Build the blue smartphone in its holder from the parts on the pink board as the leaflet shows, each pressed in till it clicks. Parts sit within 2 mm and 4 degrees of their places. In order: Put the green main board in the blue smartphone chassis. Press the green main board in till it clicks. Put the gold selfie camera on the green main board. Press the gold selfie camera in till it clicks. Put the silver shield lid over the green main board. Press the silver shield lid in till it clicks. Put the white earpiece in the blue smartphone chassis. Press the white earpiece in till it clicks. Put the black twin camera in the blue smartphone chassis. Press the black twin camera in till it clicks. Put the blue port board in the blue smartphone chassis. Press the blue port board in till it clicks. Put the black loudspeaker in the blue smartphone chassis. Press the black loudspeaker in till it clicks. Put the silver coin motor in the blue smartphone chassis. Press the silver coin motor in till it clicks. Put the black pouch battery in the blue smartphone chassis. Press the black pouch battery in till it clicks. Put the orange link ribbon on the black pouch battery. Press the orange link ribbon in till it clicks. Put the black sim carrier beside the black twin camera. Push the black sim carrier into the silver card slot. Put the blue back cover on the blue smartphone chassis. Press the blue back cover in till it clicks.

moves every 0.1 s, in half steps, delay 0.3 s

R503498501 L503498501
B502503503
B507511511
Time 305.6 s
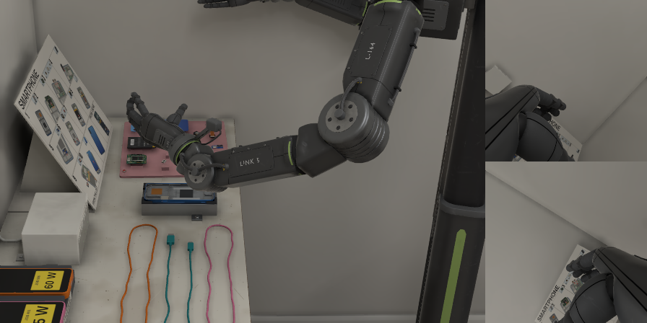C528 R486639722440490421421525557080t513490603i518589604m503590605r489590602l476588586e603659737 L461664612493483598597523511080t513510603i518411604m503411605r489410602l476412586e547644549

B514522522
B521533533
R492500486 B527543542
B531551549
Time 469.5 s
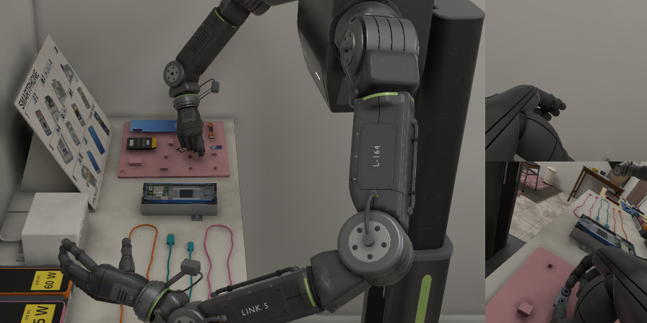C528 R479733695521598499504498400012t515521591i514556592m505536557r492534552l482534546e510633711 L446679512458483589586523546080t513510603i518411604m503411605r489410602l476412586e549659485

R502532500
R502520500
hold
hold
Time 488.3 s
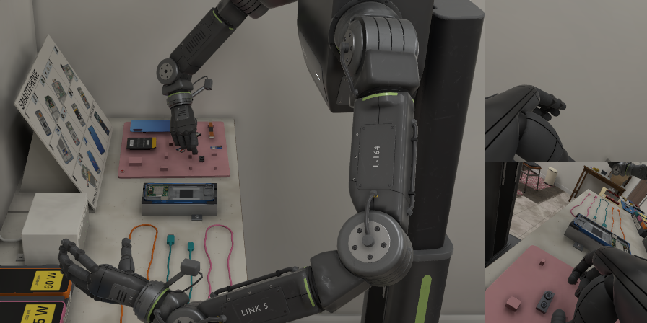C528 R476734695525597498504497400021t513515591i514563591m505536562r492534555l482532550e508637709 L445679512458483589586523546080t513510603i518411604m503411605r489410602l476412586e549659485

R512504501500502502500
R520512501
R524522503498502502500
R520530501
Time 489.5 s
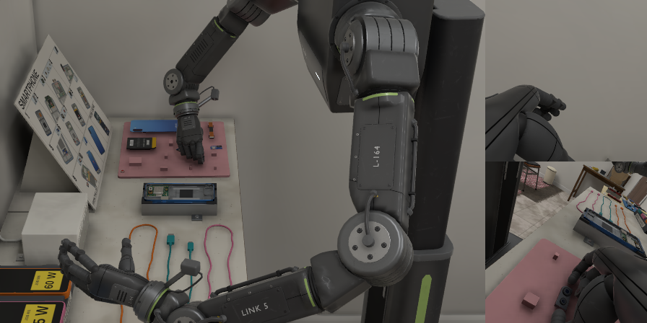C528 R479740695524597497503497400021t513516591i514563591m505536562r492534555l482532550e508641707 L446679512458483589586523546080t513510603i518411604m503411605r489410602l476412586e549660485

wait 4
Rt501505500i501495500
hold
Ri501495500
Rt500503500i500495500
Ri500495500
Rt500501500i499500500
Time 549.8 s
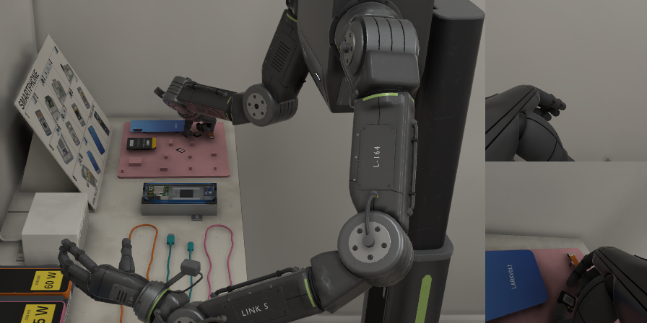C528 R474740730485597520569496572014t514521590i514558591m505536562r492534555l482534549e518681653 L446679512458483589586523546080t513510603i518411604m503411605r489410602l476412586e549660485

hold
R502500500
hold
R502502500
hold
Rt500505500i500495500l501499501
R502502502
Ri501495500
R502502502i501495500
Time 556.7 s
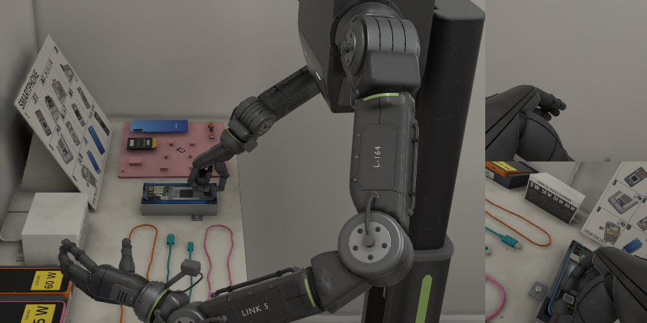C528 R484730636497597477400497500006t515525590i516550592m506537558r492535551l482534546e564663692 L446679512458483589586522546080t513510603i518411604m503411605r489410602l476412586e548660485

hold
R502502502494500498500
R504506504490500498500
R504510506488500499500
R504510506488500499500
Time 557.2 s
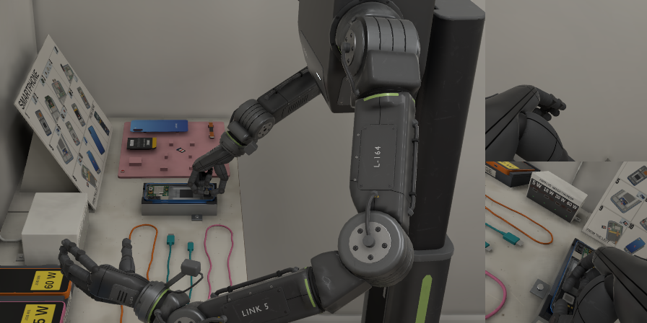C528 R484731636498597475400497500006t515525590i516550592m506537558r492535551l482534546e563663692 L446679512458483589586523546080t513510603i518411604m503411605r489410602l476412586e548660485

hold
hold
hold
hold
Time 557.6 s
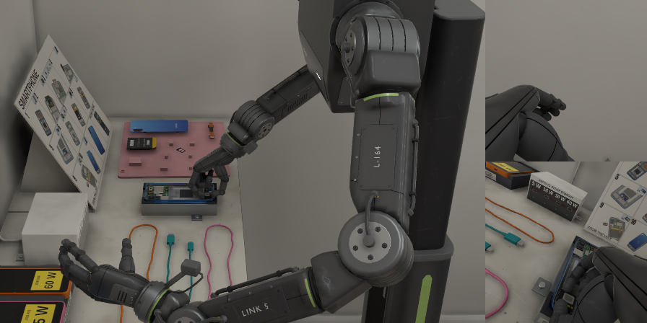C528 R484732637498595470400498500006t515525590i516550592m506537558r492535551l482534546e563662694 L446679512458483589586523546080t513510603i518411604m503411605r489410602l476412586e548660485

R502502500500498500500
hold
R502502500
R502502500500498500500t500502500i500497499
Rt500501500i500499500
Rt500499500i500501500
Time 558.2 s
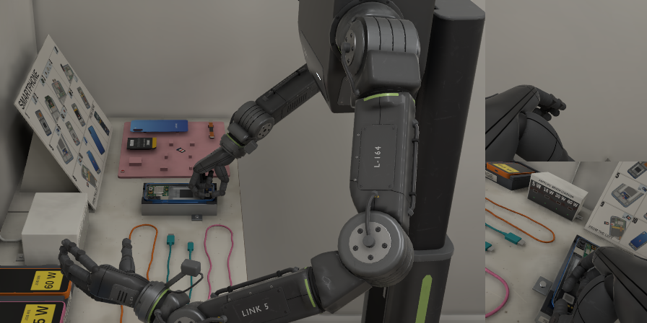C528 R484732637499595469400498499006t515525590i516550592m506537558r492535551l482534546e562662694 L446679512458483589586523546080t513510603i518411604m503411605r489410602l476412586e548660485

Rt500498500
Rt500497500i500502499
Rt500496501i500503500
Rt500495501i500504500
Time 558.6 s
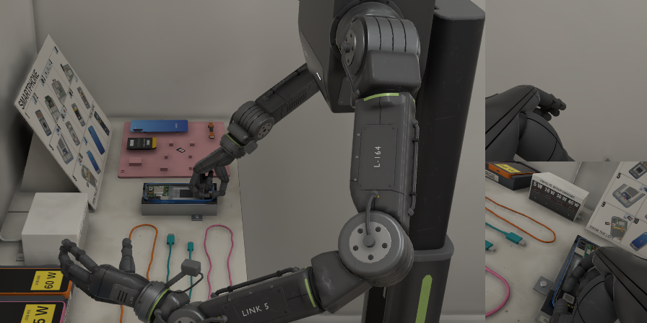C528 R485733637499595469400498498006t515525590i515551593m506537558r492535551l482534546e562661694 L446679512458483589586523546080t513510603i518411604m503411605r489410602l476412586e548660485

Rt499495501
hold
R502494500t499497501
R502488500
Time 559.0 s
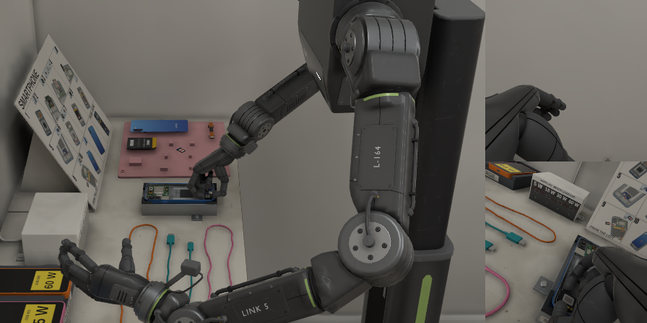C528 R484733637499595469400499498011t516522590i515555592m506537558r492535551l482534546e562661694 L446679512458483589586523546080t513510603i518411604m503411605r489410602l476412586e548660485

R502484502504500500500
R502484504510500500500t500502500i500501499m500500502r500500501l500500501
R504486506518500499500t500504500i499501499m500500503r500500502
R504486504522500499500m500500504l500500501
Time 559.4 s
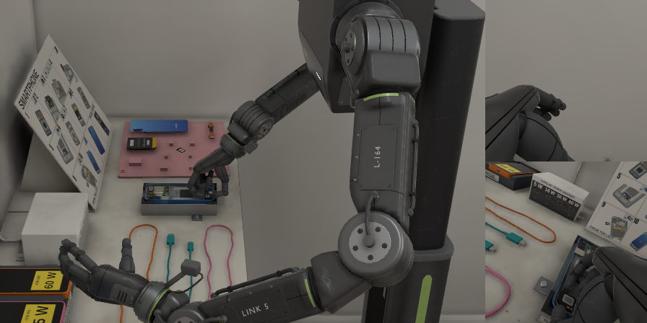C528 R485731637499595470400499498015t515518590i515556592m506537558r492535551l482534546e562661695 L446679512458483589586523546080t513510603i518411604m503411605r489410602l476412586e548660485

R504486504524500499500r500500502l500500501
R504486504522500499500l500500501
R504486504520500499500l500500501
R502488504516500499500r500500501l500500501
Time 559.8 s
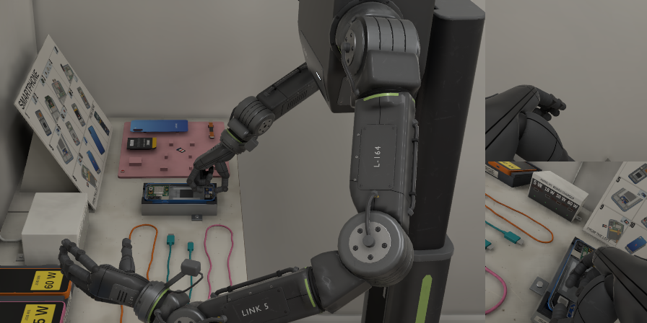C528 R485729638500598480400499498012t515522591i514556591m506537562r492535553l482534547e563662693 L446679512458483589586523546080t513510603i518411604m503411605r489410602l476412586e548660485

R502492504
R502496504506500500500r500499501
R502498502
Rl501499501
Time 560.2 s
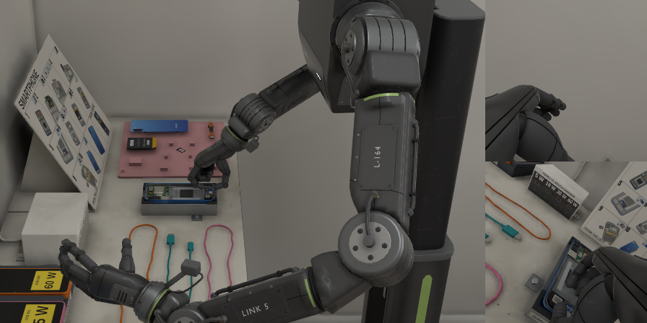C528 R485727638500599489400500498012t515522590i514556591m506537562r492535554l482534549e563663692 L446679512458483589586523546080t513510603i518411604m503411605r489410602l476412586e548660485

hold
hold
Rt503502501i500503502m500499501
Rt520511502i499515507m499499513r500499504l500500501
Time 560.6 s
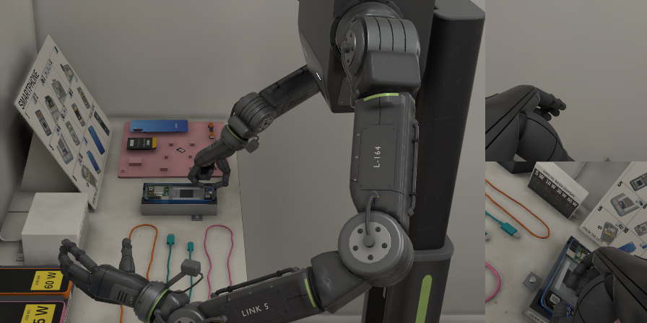C528 R485727639500600491400500498012t515522591i514557591m506537562r492534555l482533550e563663692 L446679512458483589586523546080t513510603i518411604m503411605r489410602l476412586e548660485

Rt535527496i501542504m498524539r498508529l500500511
Rt536541484i503550494m498569536r494543545l494517533
Rt519547474i508544483m499585510r493580525l486553531
Rt497541474i508523485m500562487r494573500l482564511
Rt492524483r500541485l489548491
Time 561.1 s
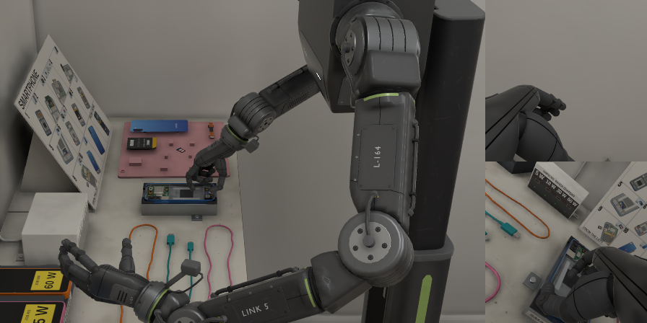C528 R485727639500600491400500498020t550546588i515597597m503562603r490543588l482534566e563663692 L446679512458483589586523546080t513510603i518411604m503411605r489410602l476412586e548660485

Rt495508493i501499501m500506495l497518490
Rt498494505i495481516m500483510r501496503
Rt494482511i491453525m500443512r502463514l503483509
Rt485471511i494433518m501420485r505428497l510450505
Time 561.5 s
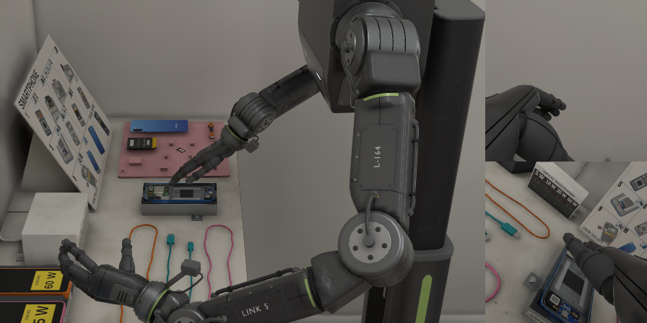C528 R485727639500600491400500498023t551586562i522619583m503624590r485616588l466598577e563663692 L446679512458483589586523546080t513510603i518411604m503411605r489410602l476412586e548660485

Rt475465502i498442505m502438462r506430465l514439481
Rt476470495i501467498m501472466r503460455l510458466
Rt483480494
Rt492492497i500496499m500498494l503498490
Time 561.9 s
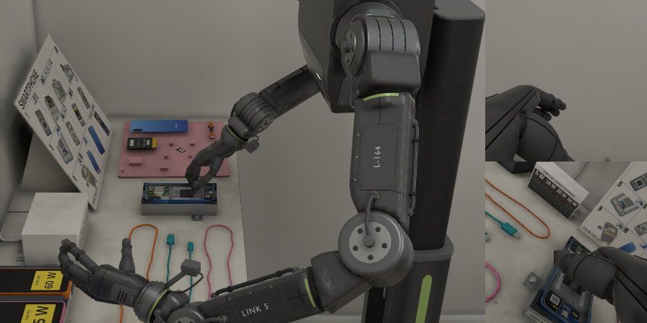C528 R485727639500600491400500498000t535558574i514553608m504542582r490543585l474547581e563663692 L446679512458483589586523546080t513510603i518411604m503411605r489410602l476412586e548660485

Rt497498499m501500495l501500495
R500502502t499498499
R500506502t499499499l500500497
R500512502t499499499
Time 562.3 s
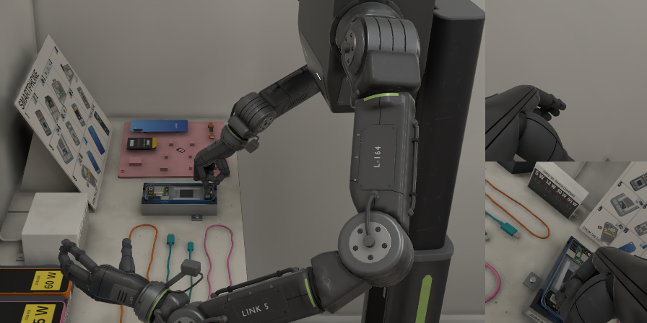C528 R485727639500600491400500498000t519539568i514542605m505536564r492534556l481533553e563663692 L446679512458483589586523546080t513510603i518411604m503411605r489410602l476412586e548660485

R502516500t499500500i500499500
R502518500
R502518500e496504496
R504520502e496504498
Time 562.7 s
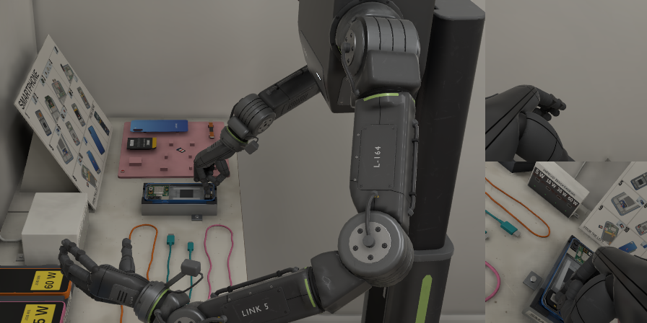C528 R485729639500600491400500498000t518537568i514541605m506537562r492534556l481533550e563664691 L446679512458483589586523546080t513510603i518411604m503411605r489410602l476412586e548660485

R504520502
R506520502
R506520502i500503501
R506514502
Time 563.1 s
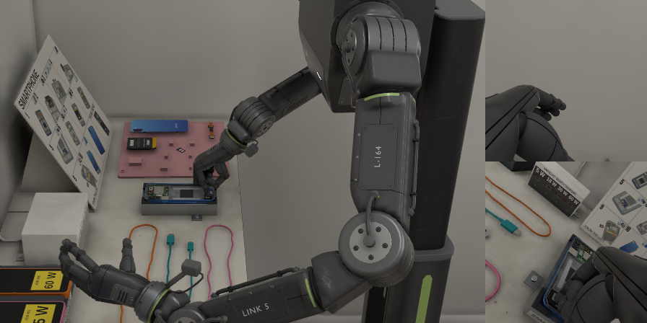C528 R485730639499600491400499498000t518537568i515538604m506537562r492534556l481533550e563664691 L446679512458483589586523546080t513510603i518411604m503411605r489410602l476412586e548660485

R508502502
R508490500i499503501
R506480500
R502478500i499501500
hold
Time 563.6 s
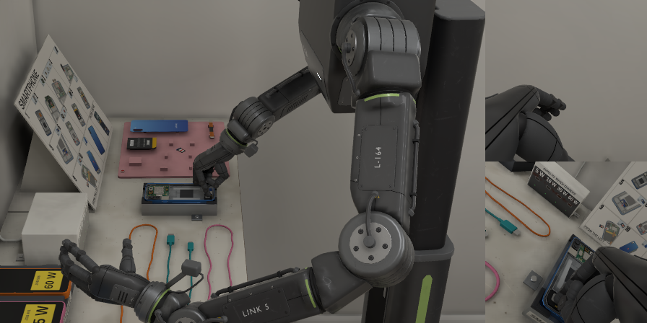C528 R485730639500600491400500498000t518537568i515540604m506537562r492534556l481533550e563664692 L446679512458483589586523546080t513510603i518411604m503411605r489410602l476412586e548660485

R502492502i500499500
hold
Ri500499500
hold
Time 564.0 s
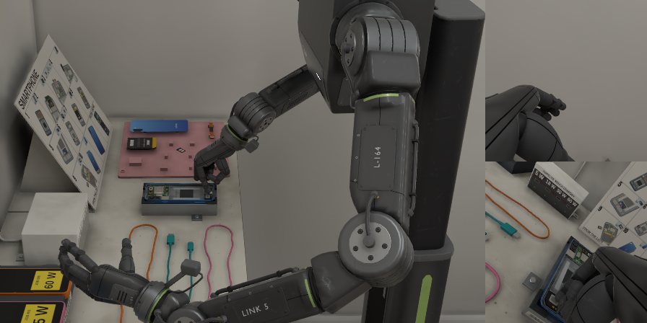C528 R485727639500600491400500498000t518537568i514541605m506537562r492534556l481533550e563663692 L446679512458483589586523546080t513510603i518411604m503411605r489410602l476412586e548660485

hold
Rt499500506i499507502
Rt498493524i498523503
Rt496472535i498538501
Rt496457527i499540497l501500500
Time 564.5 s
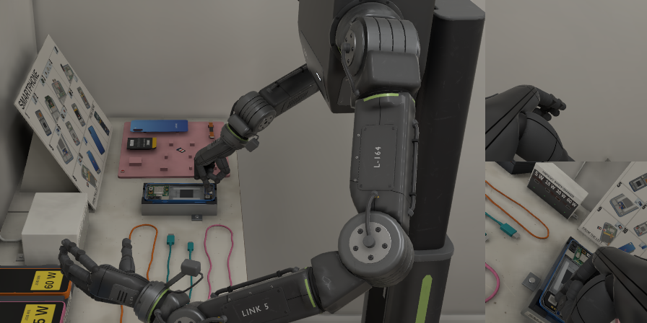C528 R485727639500600491400500498000t518537569i514542605m506537562r492534556l481533550e563663693 L446679512458483589586523546080t513510603i518411604m503411605r489410602l476412586e548660485

Rt497462512
Rt499476500
hold
Rt500496499
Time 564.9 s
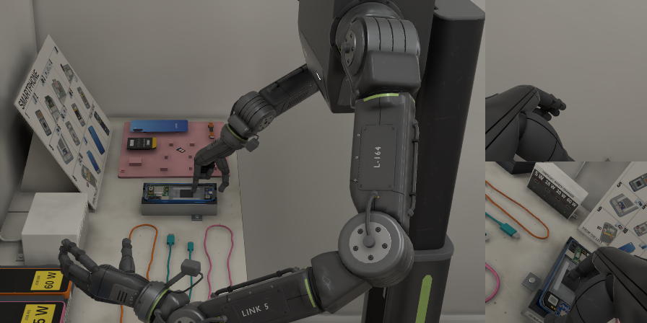C528 R485727639500600491400500498048t513499605i512583606m506537562r492534556l482533550e563663693 L446679512458483589586523546080t513510603i518411604m503411605r489410602l476412586e548660485

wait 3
R492494508500504500500t500504501i500496501
R481488519498510500500t500509501i500490497
R462488534496518502500t500511496i500488491
R444494547496526502500t500512490i501490488
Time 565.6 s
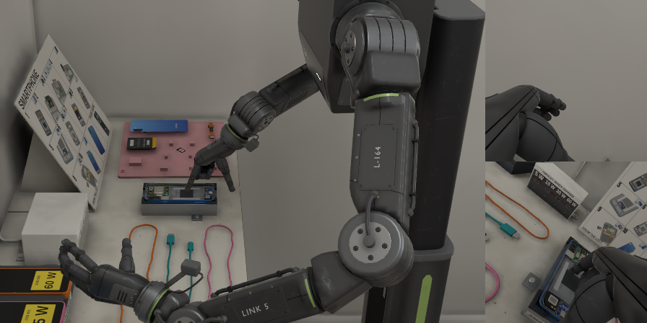C528 R485727639500600491400500498058t513490603i512586605m506537562r492533556l482533550e563663693 L446679512458483589586523546080t513510603i518411604m503411605r489410602l476412586e548660485

R429498561494532502500t500511487i501491489
R415498572494538504500t500510490i501490494
R404498583492544504500t501511495i501490498e456520492
R394498589492548506500t501511498i501490500
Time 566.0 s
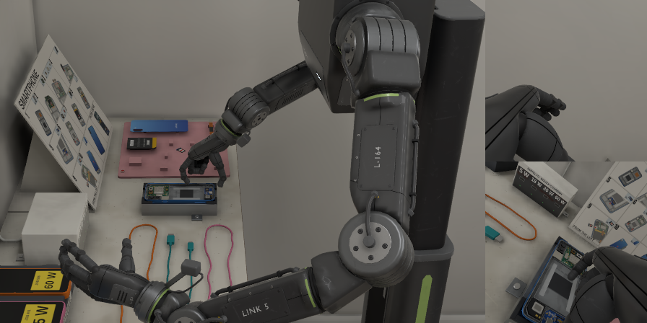C528 R479725644499599489400500508037t513504598i513571595m506537562r492533556l482533550e560664692 L446679512458483589586523546080t513510603i518411604m503411605r489410602l476412586e548660485

R388498593492550508500t501511499i500495500
R388500595492550508500t501508500i501495500
R394498591492548508500t499496500i500498499r500500499
R402500585494546508500t499494500i500498500
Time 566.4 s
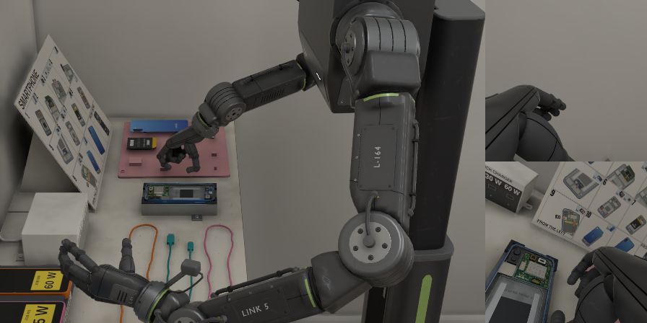C528 R460725659493599485406498535015t514519590i514558592m506537562r492533556l482533550e552668691 L446679512457483589586522546080t513510603i518411604m503411605r489410602l476412586e548660485

R413504574496540508500t500500499i500499500
R425510564496536506500t500503500e437518473
R444524549498526504500t501504500
R462536534500518504500
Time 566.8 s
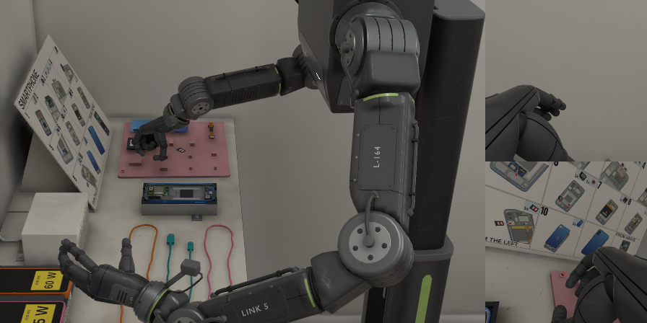C528 R445725672486598484417497556016t513517590i514556591m506537562r492533555l482533550e542672686 L445679512457483589586522546080t513510603i518411604m503411605r489410602l476412586e549660485

R479540519500510504500t500502499i500497499m500500499l500500499
R492536508t500501500i500499500m499500500l501500500
R498524502t500501500i500499500
Rt500502500i500498500m500500498r500501499l500501499
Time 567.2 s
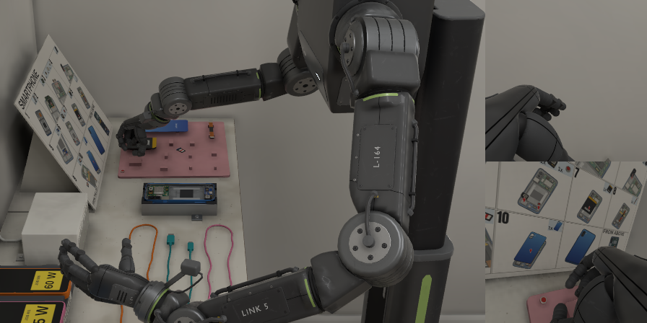C528 R435729679481597485426496567011t514522590i514555591m506537562r492533555l482533550e535674682 L445679512457483589586522546080t513510603i518411604m503411605r489410602l476412586e549660485

R502504500t500501500i500501500m500500501r500500501l500500501
Rm500500501r500500501l500500501
hold
hold
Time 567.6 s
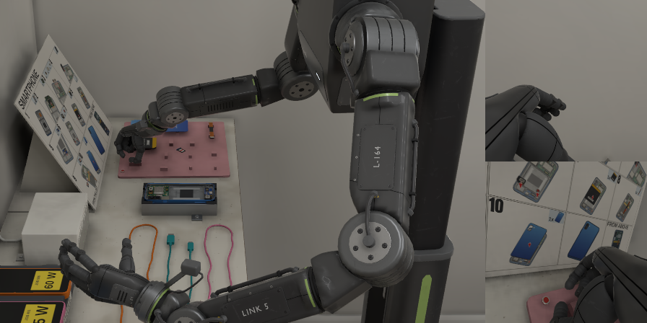C528 R434733680480597485427496568008t514524590i515553591m505537561r492534554l482533549e534675680 L446679512458483589586523546080t513510603i518411604m503411605r489410602l476412586e549660485

R494506494
R487512489500498498500
R485524487
R489530488
R494532494
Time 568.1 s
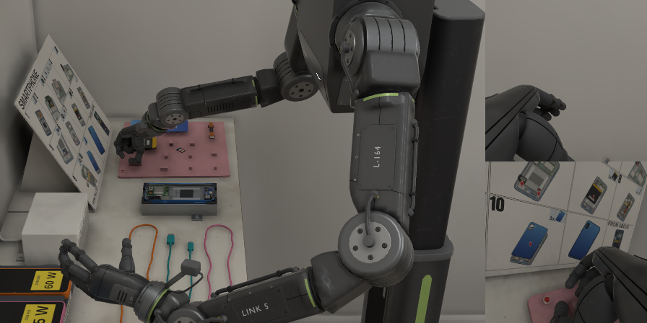C528 R434734679480597485427496568009t514524590i515555591m505537562r492534556l482533550e533676680 L446679512458483589586523546080t513510603i518411604m503411605r489410602l476412586e549660485

R500526498
hold
R502506500
hold
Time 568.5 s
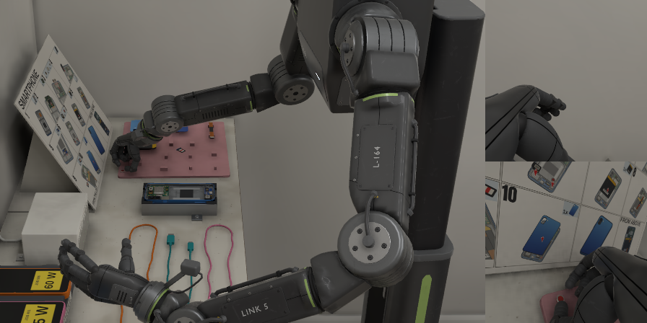C528 R432739678481597485426496568009t514524590i515555591m505537562r492534556l482533550e530676677 L445679512458483589586522546080t513510603i518411604m503411605r489410602l476412586e549660485

hold
hold
R502500500498500500500
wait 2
R500500502
